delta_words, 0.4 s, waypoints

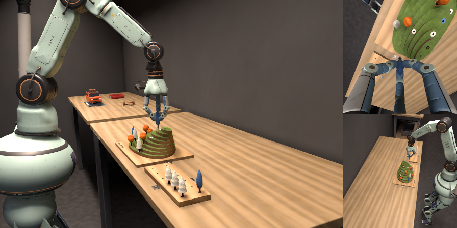R -63 235 1171, 0 100 -1, 89 1 45, 13, tips 0 -15 146, 13 8 146, -11 7 146. Base. Camera 397, -1 19 98, 100 4 0

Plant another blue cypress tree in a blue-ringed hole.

R left 56 down 1 away 154 tipaway 1 ccw 2 close 12t500509496i487493493m512494493
